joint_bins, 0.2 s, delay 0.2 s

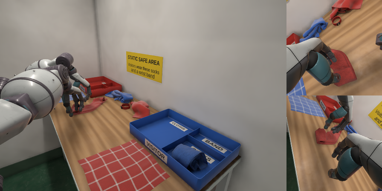R joints 41 46 -60 121 40 -60 20, 511 -54 97, 0 1 -100, 70 71 1, 42, tips 21 26 153, 30 89 155, 6 89 155. L joints 26 20 -25 109 18 -99 27, 584 127 88, -28 1 -96, -96 5 28, 42, tips 21 -27 153, 30 -89 155, 6 -89 154. Torso joints 570. Base. Camera 382 -884 477, 54 76 -36, 82 -57 1

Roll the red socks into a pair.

129 128 128 129 128 127 128 91 128 128 128 128 128 128 128 128 128 117 134 126 141 118 145 134 89 128 128 128 128 128 128 128 128 128 127 128 128 128
